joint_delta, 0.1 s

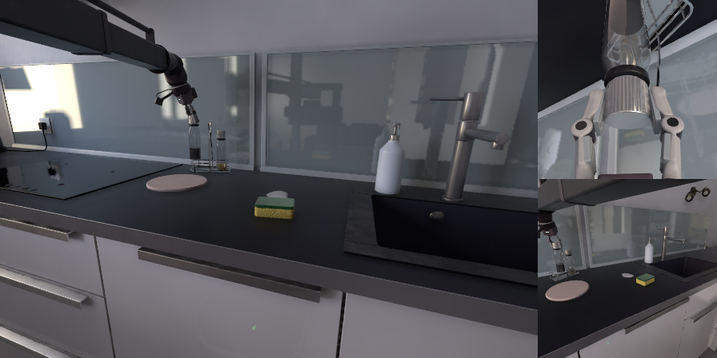R joints -14 265 251 -16 -77 50, 1073 202 1132, 29 -20 -94, 57 82 0, 32. Torso joints 815. Camera 212 -385 1174, 92 31 -26, 32 -95 2

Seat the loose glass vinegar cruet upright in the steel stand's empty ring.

R497519519498508500468 T498
